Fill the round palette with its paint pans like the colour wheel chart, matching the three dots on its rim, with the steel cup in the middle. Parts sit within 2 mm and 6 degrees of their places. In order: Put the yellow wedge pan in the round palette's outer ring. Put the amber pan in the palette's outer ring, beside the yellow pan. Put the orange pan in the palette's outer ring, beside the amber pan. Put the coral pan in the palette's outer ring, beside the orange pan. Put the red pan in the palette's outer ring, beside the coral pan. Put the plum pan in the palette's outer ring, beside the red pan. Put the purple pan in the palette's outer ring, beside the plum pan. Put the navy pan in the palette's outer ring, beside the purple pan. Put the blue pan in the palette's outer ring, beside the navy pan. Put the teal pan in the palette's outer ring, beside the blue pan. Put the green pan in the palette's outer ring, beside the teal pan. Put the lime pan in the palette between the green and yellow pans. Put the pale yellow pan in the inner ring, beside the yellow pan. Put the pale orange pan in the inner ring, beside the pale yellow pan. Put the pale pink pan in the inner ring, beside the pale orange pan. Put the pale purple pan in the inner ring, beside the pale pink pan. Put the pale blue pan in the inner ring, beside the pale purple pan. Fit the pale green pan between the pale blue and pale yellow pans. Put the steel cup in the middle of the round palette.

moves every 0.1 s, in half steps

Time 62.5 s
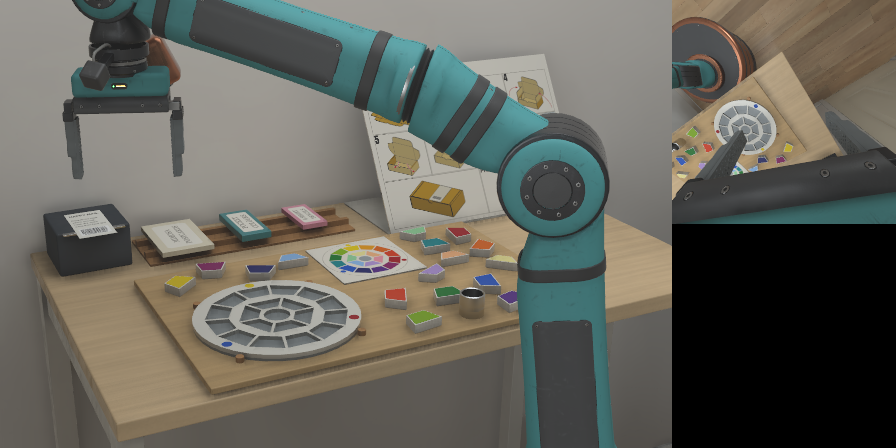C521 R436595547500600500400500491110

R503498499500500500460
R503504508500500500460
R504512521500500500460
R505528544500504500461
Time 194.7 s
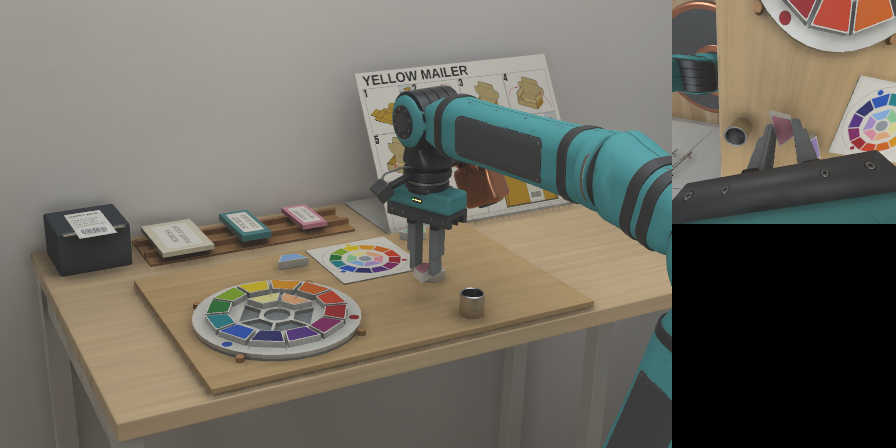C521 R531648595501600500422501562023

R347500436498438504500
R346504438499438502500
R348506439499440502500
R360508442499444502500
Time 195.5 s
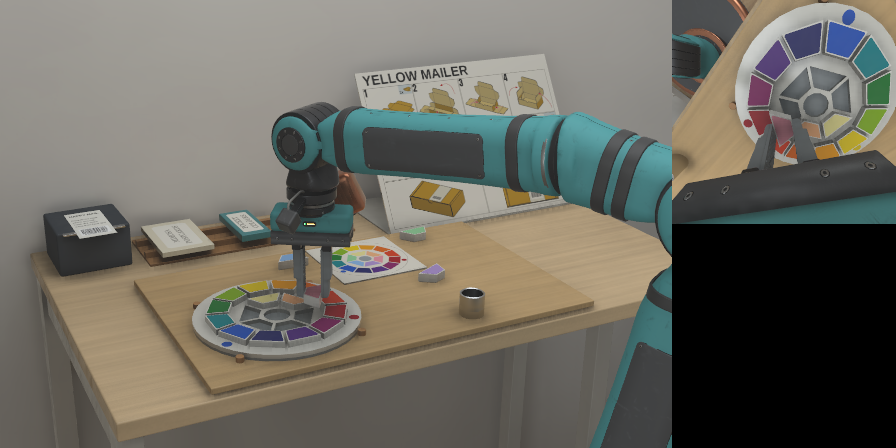C521 R491651579501600500401501511023

R471512487499488502500
R488508492
hold
R499500497
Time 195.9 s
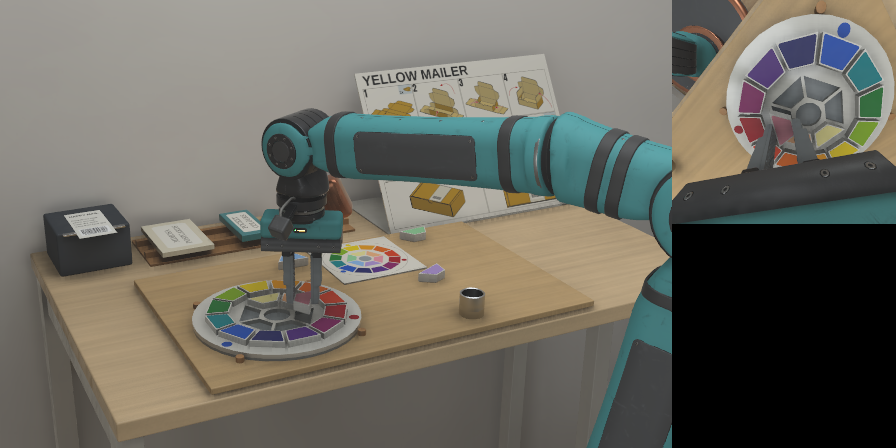C521 R489652578500600500400500508023

hold
R501498498
hold
R503502499
R501510498
R501518498
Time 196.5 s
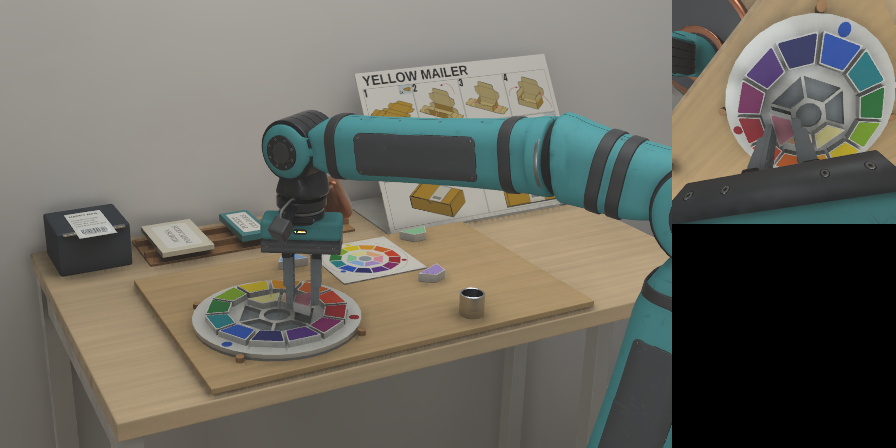C521 R489653578500600500400500508023

R501522498
R501520498
R501516498
R501510498
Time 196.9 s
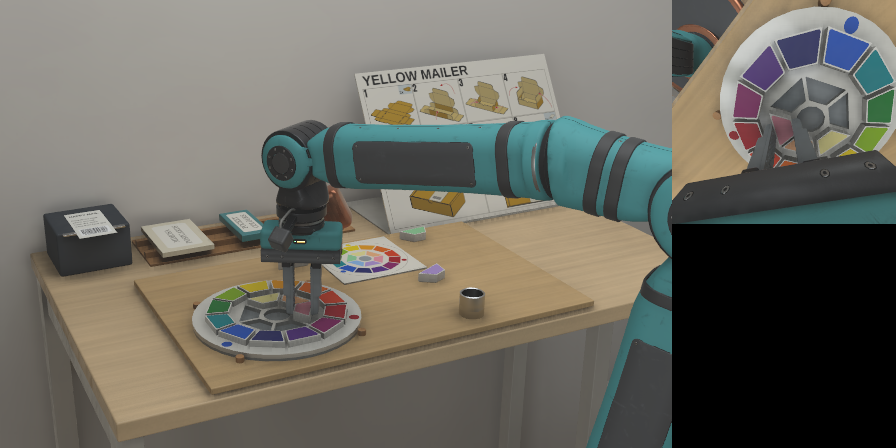C521 R489657578500600500400500508023

hold
hold
hold
R501498498500500500510
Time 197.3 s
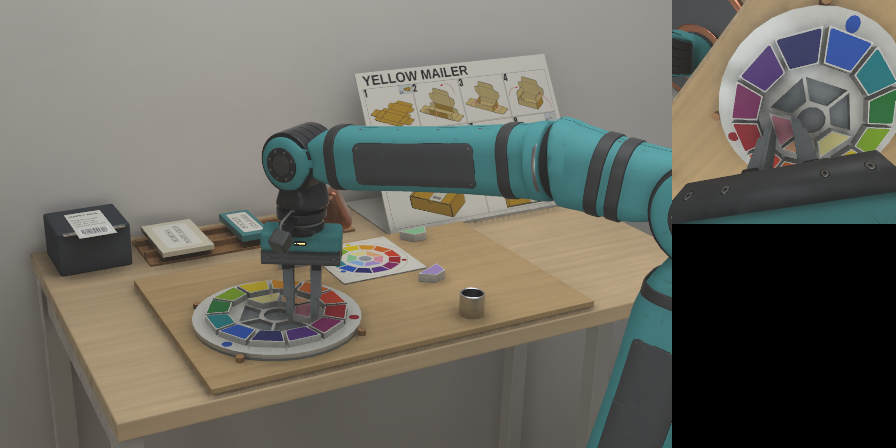C521 R489657578500600500400500508027

R501498498500500500509
hold
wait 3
R501486498
R504472500500502500500
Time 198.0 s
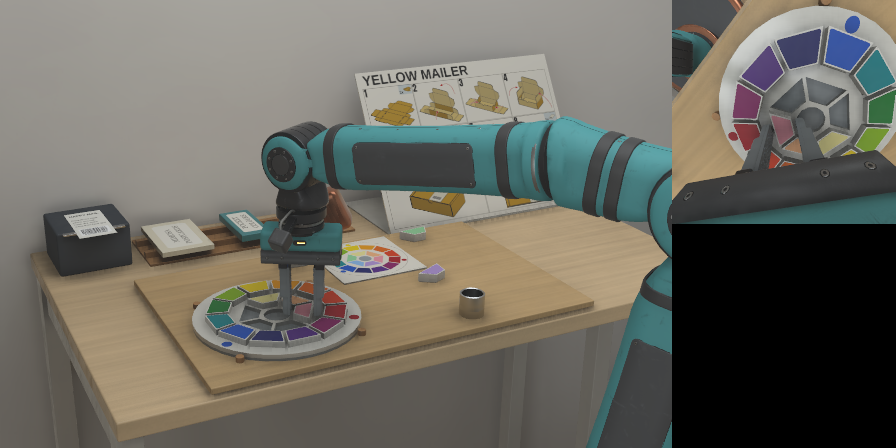C521 R489656578500600500400500508032

R519464511500506500500
R537462525500512500500
R563470546500520500500
R582476561500528500504
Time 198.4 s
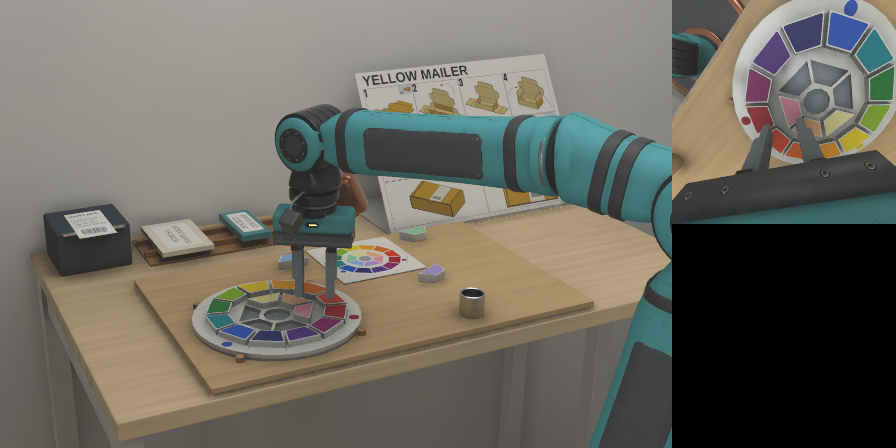C521 R495651583500600500401500515034

R601484573502534501500
R611490580502538501500
R617494585501538498500
R619498586501540498500
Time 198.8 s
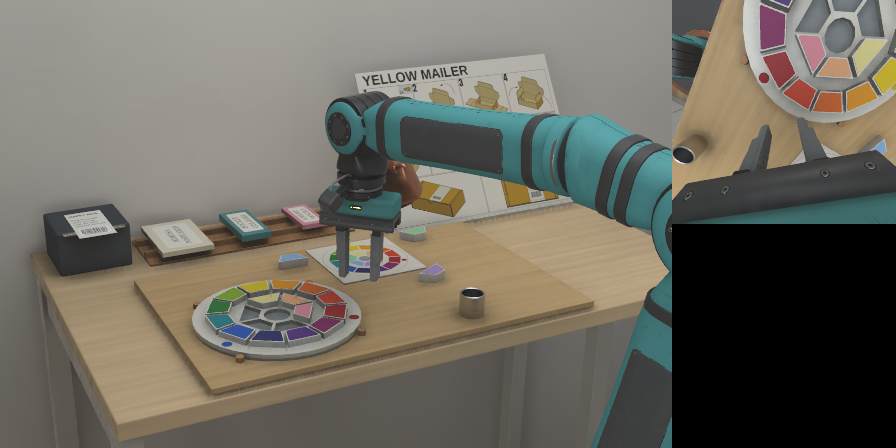C521 R511650595499600500406499534036

R620502589501540498500
R619504586501540498500
R609508579501536498500
R598512570501532498500
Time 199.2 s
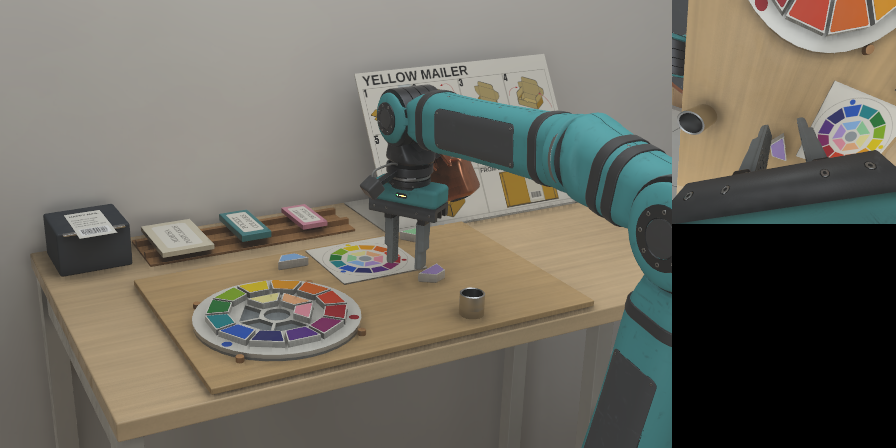C521 R529651609499600499415499553036

R577514554501526498500
R558516541502520496500
R539516526
R521514516501506498500
